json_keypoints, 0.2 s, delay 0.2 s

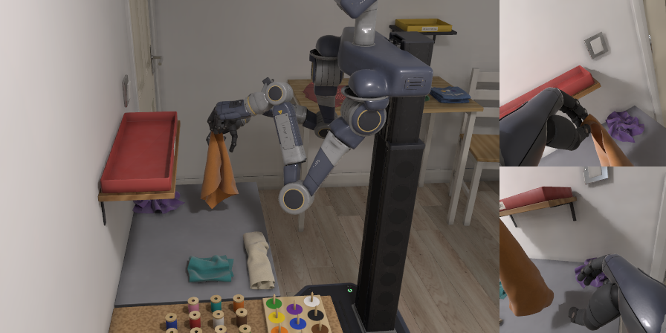R 449 -190 173, 9 77 -63, 98 3 18, 45, tips 15 17 124, 24 77 126, 7 77 125, -10 40 66, -21 39 60. L 469 18 328, 33 -29 -90, -92 9 -37, 0, tips 16 -44 122, 22 -59 125, 6 -53 123, -10 -43 56, -22 -41 51. Base. Camera 524 1514 942, -9 -89 -44, -100 10 0
{"right": {"points": [437.7, -282.3, 248.5, 416.6, -190.9, 166.9, 480.8, -189.1, 178.5], "thumb": [14.9, 16.8, 124.4], "index": [23.7, 76.9, 125.5], "middle": [6.8, 77.2, 125.5], "ring": [-9.8, 40.4, 66.3], "little": [-21.4, 38.8, 59.5]}, "left": {"points": [428.9, 52.9, 435.7, 459.7, 18.4, 324.5, 478.2, 16.7, 332.0], "thumb": [15.7, -43.7, 122.4], "index": [22.5, -58.6, 125.3], "middle": [5.8, -53.2, 123.5], "ring": [-10.0, -42.7, 55.8], "little": [-21.6, -41.4, 51.2]}, "base": [0.0, 0.0, 0.000]}

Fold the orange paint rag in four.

{"right": {"points": [437.6, -282.3, 248.6, 416.4, -190.9, 167.0, 480.9, -189.0, 178.6], "thumb": [15.1, 17.4, 124.4], "index": [23.7, 77.1, 125.5], "middle": [6.7, 77.2, 125.4], "ring": [-9.8, 40.6, 65.9], "little": [-20.9, 39.0, 59.2]}, "left": {"points": [428.8, 52.9, 435.8, 459.7, 18.4, 324.6, 478.2, 16.7, 332.1], "thumb": [18.3, -65.0, 112.3], "index": [20.9, -45.6, 120.3], "middle": [5.2, -43.7, 118.5], "ring": [-10.2, -42.8, 55.5], "little": [-21.2, -41.4, 51.2]}}
